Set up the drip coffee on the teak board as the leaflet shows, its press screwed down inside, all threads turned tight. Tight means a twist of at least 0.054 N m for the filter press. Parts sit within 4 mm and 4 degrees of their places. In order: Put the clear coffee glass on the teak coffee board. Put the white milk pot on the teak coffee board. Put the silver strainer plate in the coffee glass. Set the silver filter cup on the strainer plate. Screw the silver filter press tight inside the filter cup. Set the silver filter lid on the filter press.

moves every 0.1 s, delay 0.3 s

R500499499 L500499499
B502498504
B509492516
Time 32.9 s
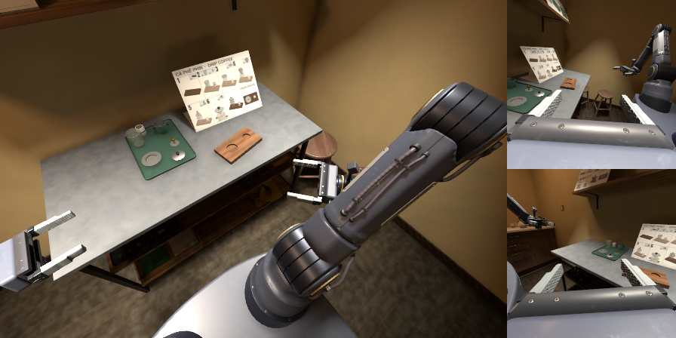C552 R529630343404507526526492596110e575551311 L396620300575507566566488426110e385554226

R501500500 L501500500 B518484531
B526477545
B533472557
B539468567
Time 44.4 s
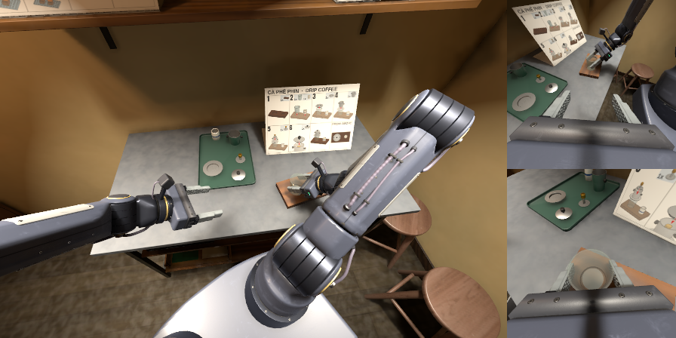C552 R542677369444568548564500576064e578561323 L472633325574553542549500413078e406545252

R500499499
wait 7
R500499499500500500516
hold
hold
hold
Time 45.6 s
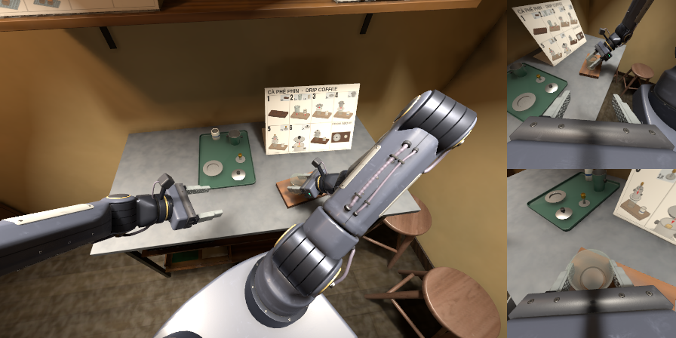C552 R542677369444568547564500577064e578561323 L472633325574553542549500413078e406545252

hold
R499499498
hold
hold
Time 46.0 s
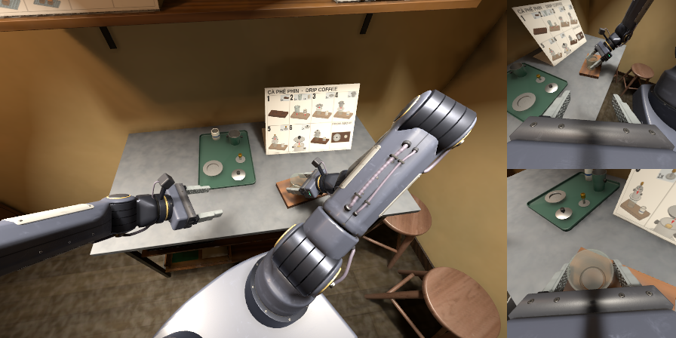C552 R542677369444568547564500577080e578561323 L472633325574553542549500413078e406545252

hold
R502494497
R505485494
R501476498
R490471508
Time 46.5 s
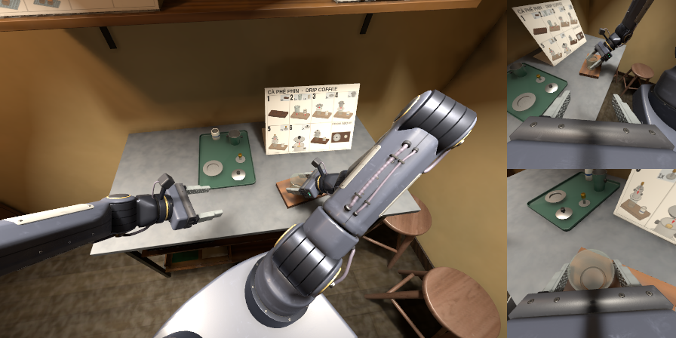C552 R542677369444568547564500577080e578561323 L472633325574553542549500413078e406545252

R476475520500501499500
R466484528499502498497
R461492532498502498500
R460495534498502498500
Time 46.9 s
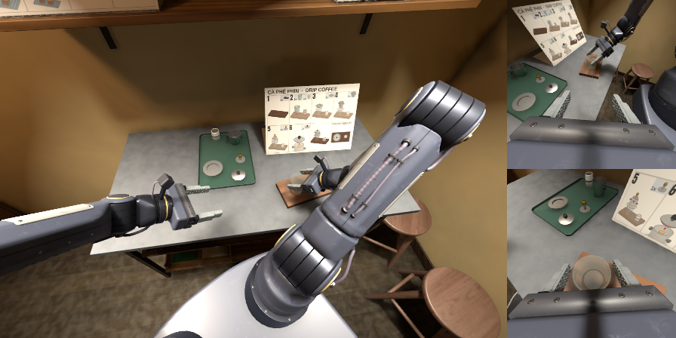C552 R541669370444568547564500576080e573554319 L472633325574553542549500413078e406545252

R460497534498502498500
R460498533498502498496
R459498534498502498500
R460499533498503498500
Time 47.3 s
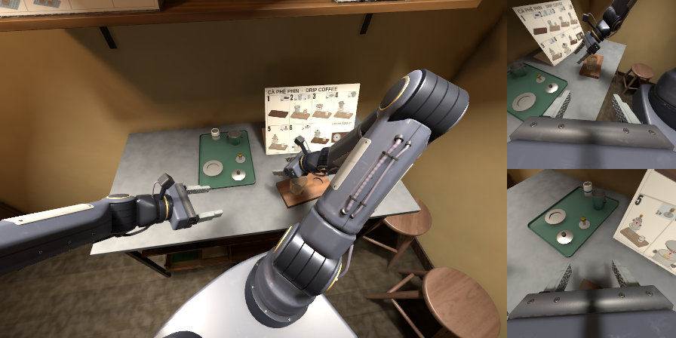C552 R526664383447571547566500575077e567552323 L473633325574553542549500413078e407545252

R460499534498503497500
R461499534498503497495
R460499534498502497500
R459499534498503498500
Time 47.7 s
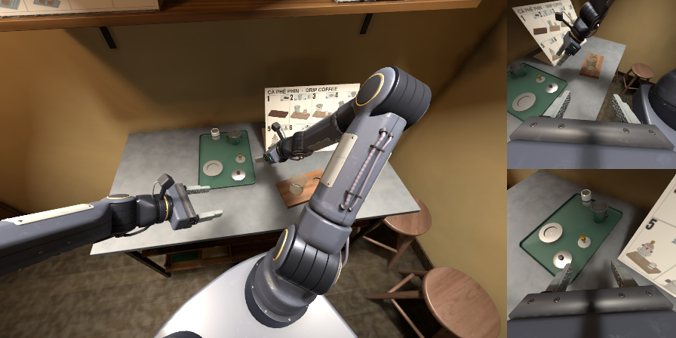C552 R509664398451574546569501573073e560556333 L473633325574553542549500413078e407544252

R459499534498503498500
R459499533498503498496
R460499533498502497500
R460500533499502498500
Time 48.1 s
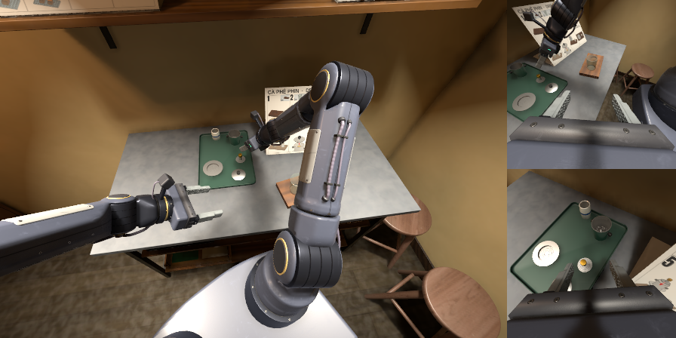C552 R495665411455577545571501571068e539557342 L473633325574553542549500413078e407544251

R460501533499503498500
R462503533498503498500
R463505531498502498500
R467508528499502499497
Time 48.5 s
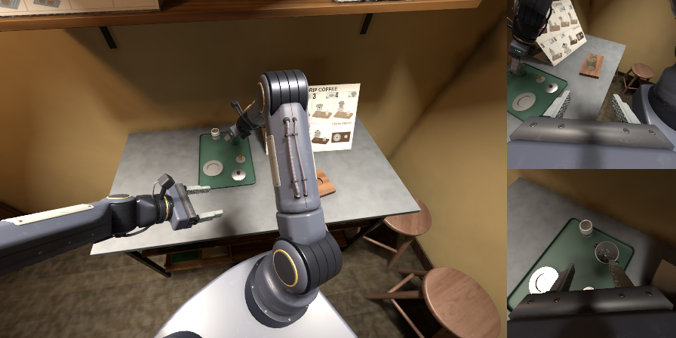C552 R476665428459580544573500568064e513563347 L473633325574553542549500413078e407544251

R474509521500501499497
R483510514500501500497
R492508507
R498504502
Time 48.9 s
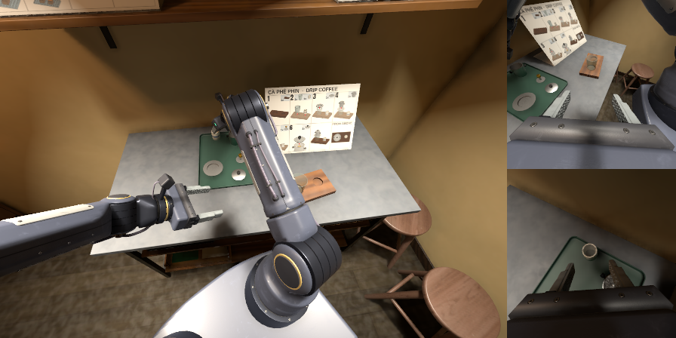C552 R461667441463583542575500566064e495579350 L473633325574553542549500413078e407544251

R500500500
hold
hold
hold
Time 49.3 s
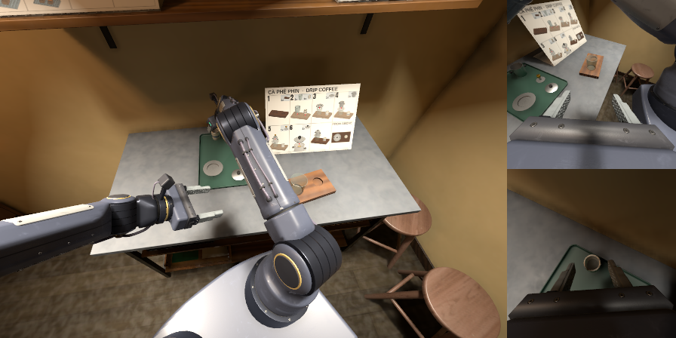C552 R456671445463583542576500565061e492587352 L473633325574553542549500413078e407544251

hold
R499508501
R497518503
R496525504
R495526505
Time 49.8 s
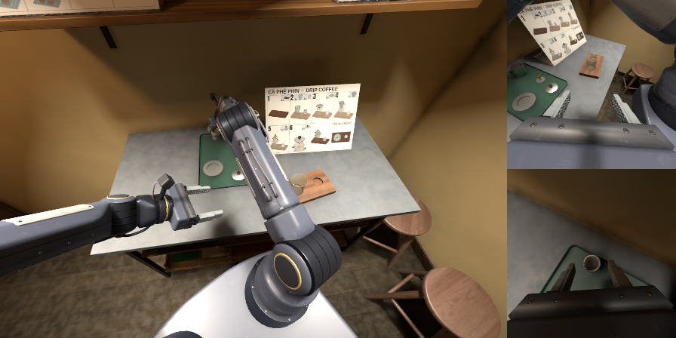C552 R456671446463583543576500565061e492587352 L473633325574553542549500413078e407544251

R496521504501500500500
R498514502
R498505501
hold
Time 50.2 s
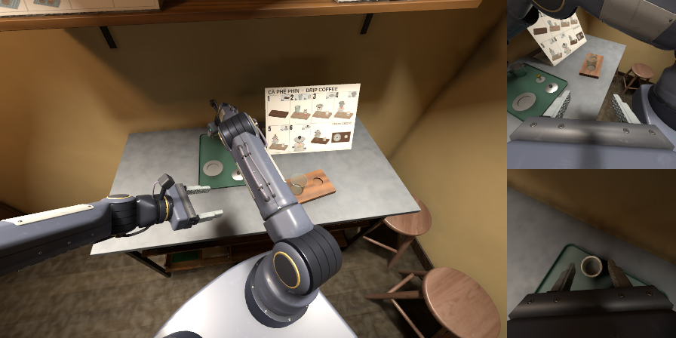C552 R454682448463583542576500565061e491596354 L473633325574553542549500413078e407544251

hold
R501499498500500500473
hold
R500498499
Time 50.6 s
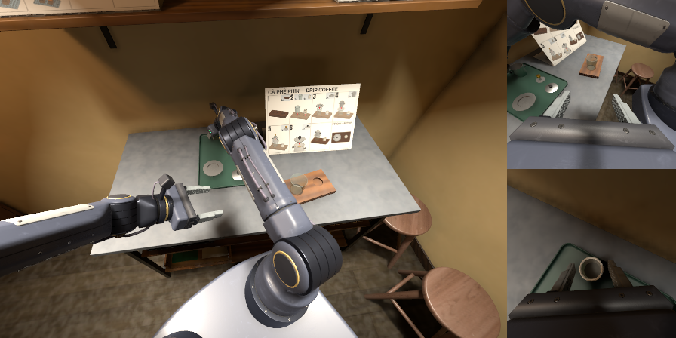C552 R453684449463583543576500565061e491600355 L473633325574553542549500413078e407544251

hold
hold
hold
hold
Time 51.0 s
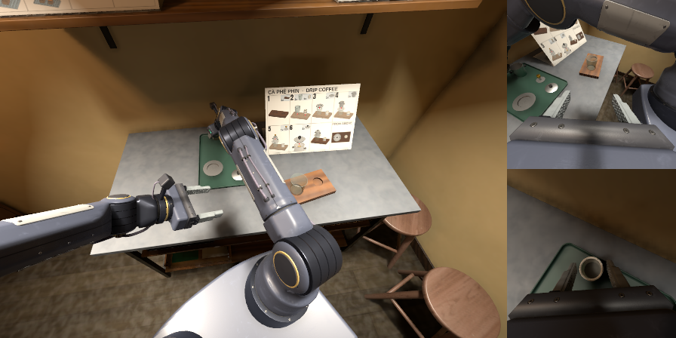C552 R453684449463583543576500565049e491600355 L473633325574553542549500413078e407544251

hold
R501488499
R502476498
R509463493
R518458487
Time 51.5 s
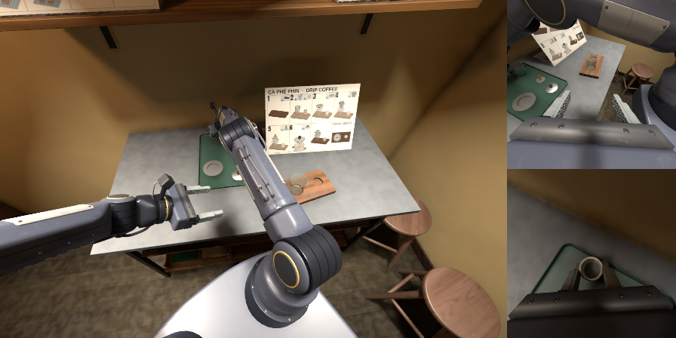C552 R453684449463583543576500565038e491600355 L473633325574553542549500413078e407544251

R529459482500501500500
R536464477500502500500
R540471474499502500500
R542473473499502500500
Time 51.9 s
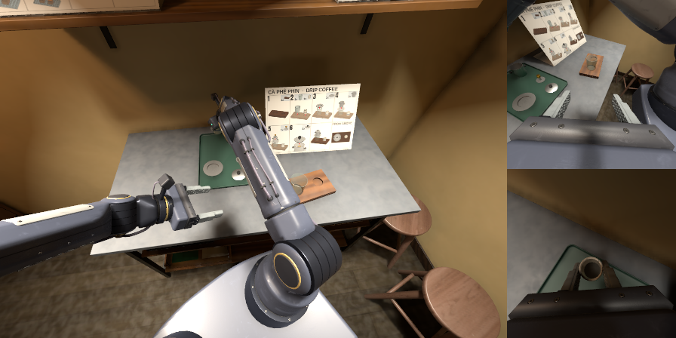C552 R458669446463582543576500565038e493587352 L473633325574553542549500413078e407544251

R544477473500502499500
R545478472500503499500
R545481472500503500500
R547484471499503500500
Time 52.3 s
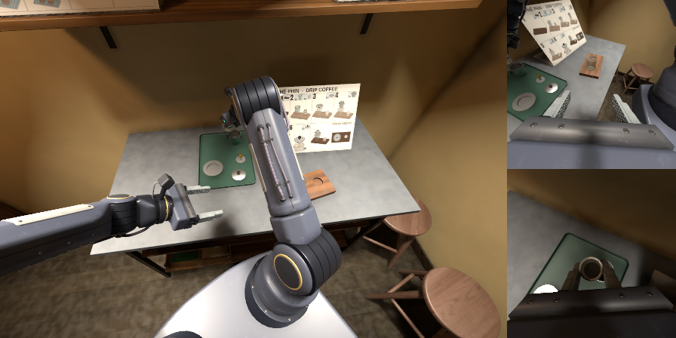C552 R475657435465582544578500562038e503566346 L473633325574553542549500413078e407544251

R548488470499503500500
R548490470
R548494471500502499500
R549498471500503499500
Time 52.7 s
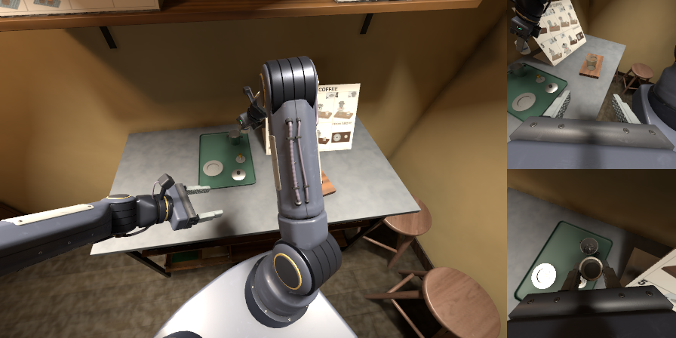C552 R494650423467582546581500559038e516552338 L473633325574553542549500413078e407544251

R549503470500503500500
R548506470500503500500
R547509470500503500500
R546513471500503500500
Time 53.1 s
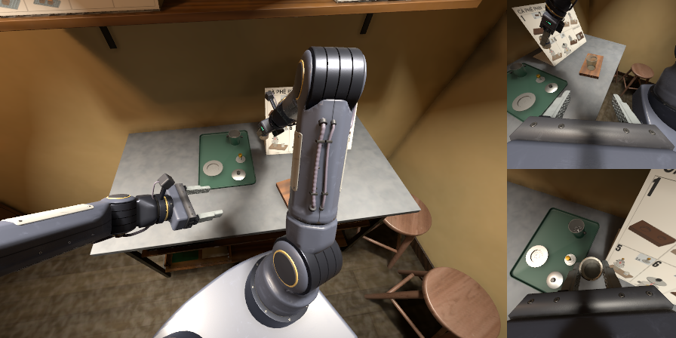C552 R514648411469582547583499556038e530544329 L473633325574553542549500413078e407544251

R545517471499502500500
R545519472499502500500
R544520473500502500500e515506503
R543522473500503500500e514509507
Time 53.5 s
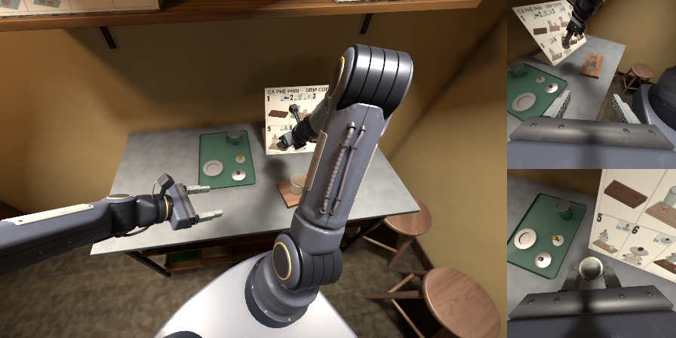C552 R534653399471582548585500552038e543542324 L473633325574553542549500413078e407544252

R543524472e515512510
R542524473500502499500
R537525476500502499500
R532525479500502500500
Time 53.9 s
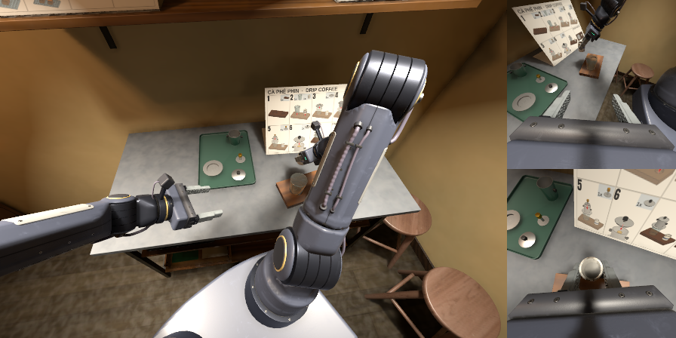C552 R552662388472583549587500549038e550545325 L473633325574553542549500413078e407544252

R522521485
R513516491
R505509496
hold
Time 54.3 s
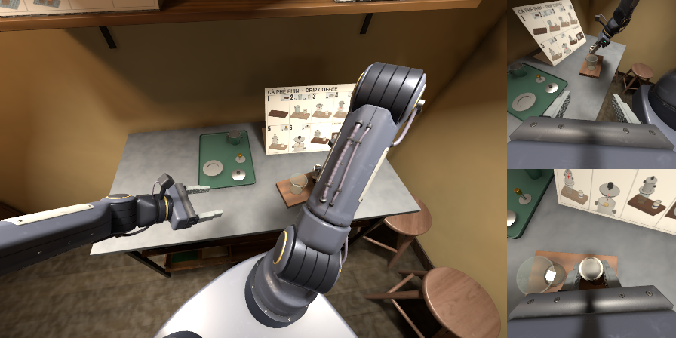C552 R567673379474583550588500547038e557552330 L473632325574553542549500413078e407544251

R500499499
hold
hold
R499503499
R499506499
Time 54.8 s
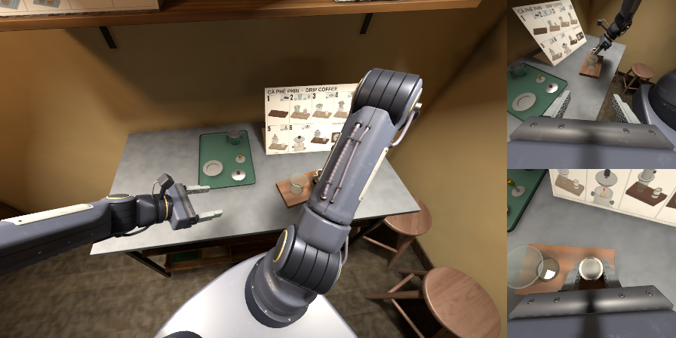C552 R569677377474583550588500547038e559555333 L472632325574553542549500413078e407544251

R500507499
R500506499
R500506499
R500506498
R500504499
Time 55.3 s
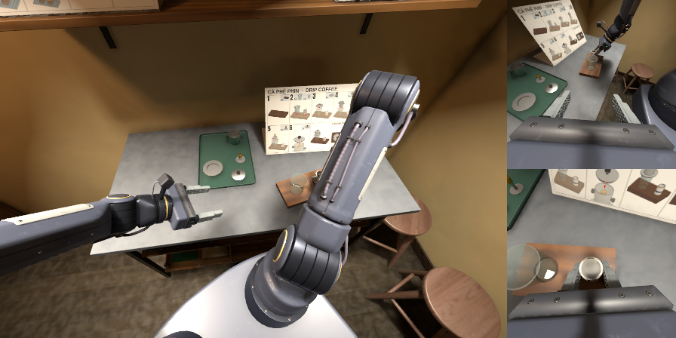C552 R569679377474583550588500547038e560557334 L472632325574553542549500413078e407544251

R499502499
R499501499
hold
hold
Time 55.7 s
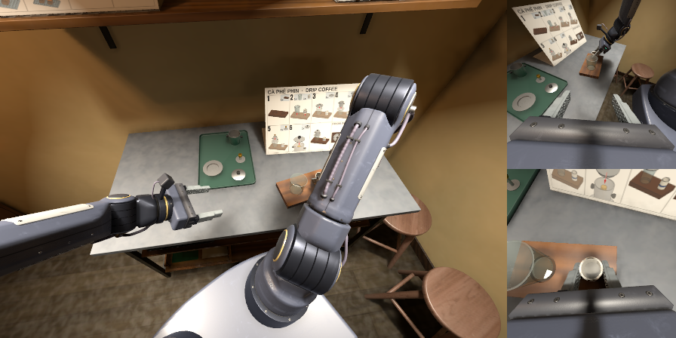C552 R569682377474583550588500547038e561559336 L472632325574553542549500413078e407544251

R500500498500500500517
hold
hold
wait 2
R500499499
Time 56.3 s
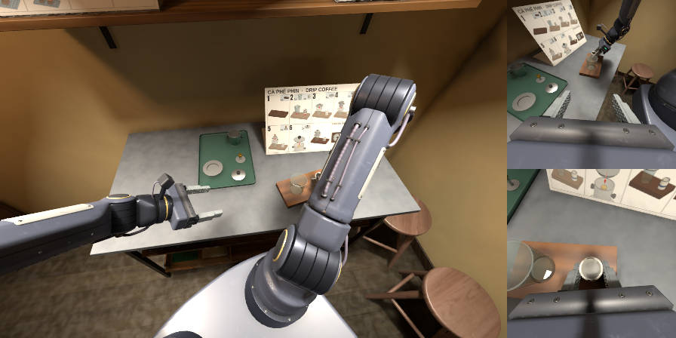C552 R569682377474582550588500547038e561560336 L473632325574553542549500413078e407544252

hold
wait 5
R500494497
R502484494
R501471491
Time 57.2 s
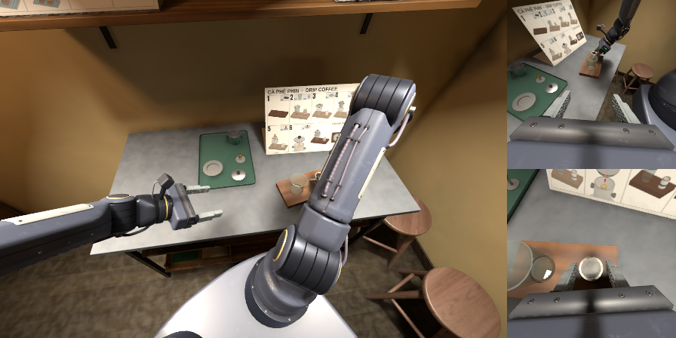C552 R569682377474583550588500547055e561560336 L472632325574553542549500413078e407544251

R498460489501498500500
R486457492501496501503
R470463497501494502500
R455471503501492502508
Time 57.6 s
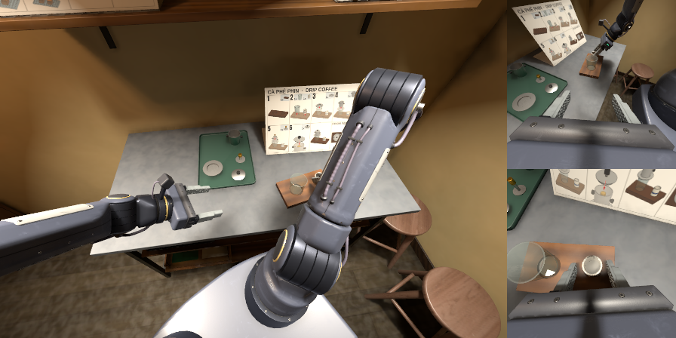C552 R569676375474583550588500547055e560555332 L472632325574553542549500413078e406544251

R448480507501491502500
R447487508502491502506
R446491509502490502500
R444493510502489503506
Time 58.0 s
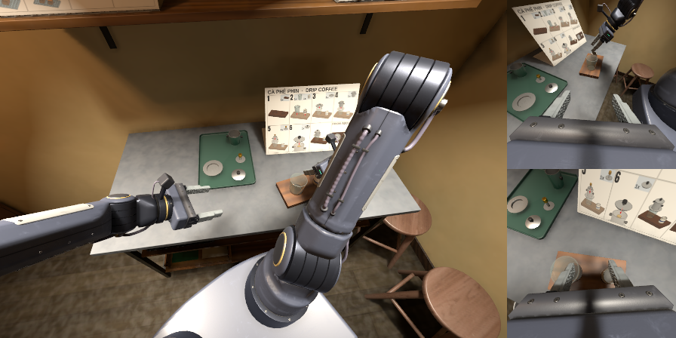C552 R558661375468581549584500554063e554543319 L473632325574553542549500413078e407544252

R444496511502489503500
R444499511502489502507
R445501510502490502500
R445503510503490503507
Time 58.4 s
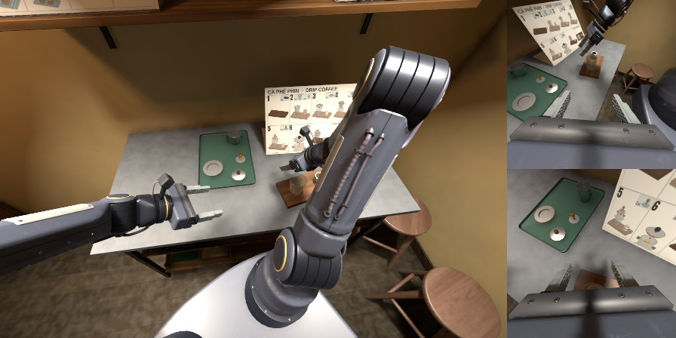C552 R532657380458579545574502567075e550541318 L473632325574553542549500413078e407544252

R445506510503489503500
R448508509502489502506
R447510509502490502500
R447512509502490503506
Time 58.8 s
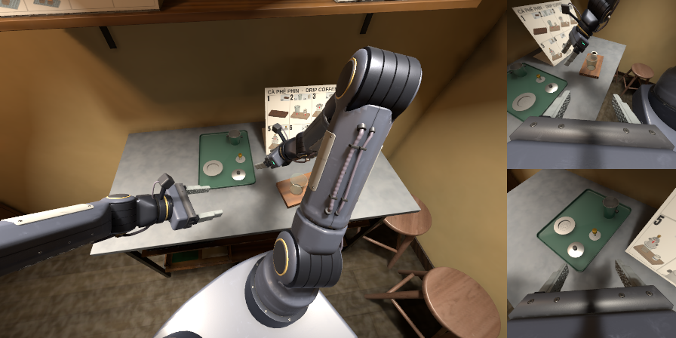C552 R509658385449576540563502578089e546544324 L473632325574553542549500413078e407544252

R448515510502490503500
R450516510502491502505
R450517509502491502500
R452518508502492502500
